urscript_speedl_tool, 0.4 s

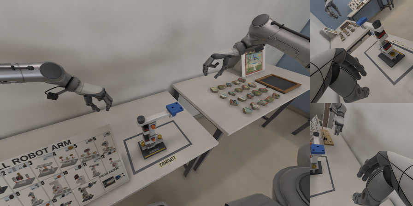R 308 282 557, -23 96 -14, -93 -18 31, 38, tips 14 23 134, 25 78 135, 7 77 136, -11 43 72. L -259 384 395, 4 100 3, -95 5 -29, 26, tips 15 -29 134, 26 -72 135, 7 -72 135, -11 -43 72. Base. Camera 633, 0 66 75, 100 0 0

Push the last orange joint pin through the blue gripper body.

speedl(in_tool([0.001, 0.001, 0.000, 0.00, 0.00, 0.00]), a=5) # right
rq_move(162) # right
set_thumb([0.000, 0.000, 0.000]) # right
set_index([0.000, 0.000, 0.000]) # right
set_middle([0.000, 0.000, 0.000]) # right
set_ring([0.000, 0.000, 0.000]) # right
speedl(in_tool([-0.065, 0.171, 0.037, -0.02, -0.01, -0.66]), a=5) # left
rq_move(191) # left
set_thumb([0.000, 0.000, 0.000]) # left
set_index([0.000, 0.000, 0.000]) # left
set_middle([0.000, 0.000, 0.000]) # left
set_ring([0.000, 0.000, 0.000]) # left
set_base([0.000, 0.000, 0.000])
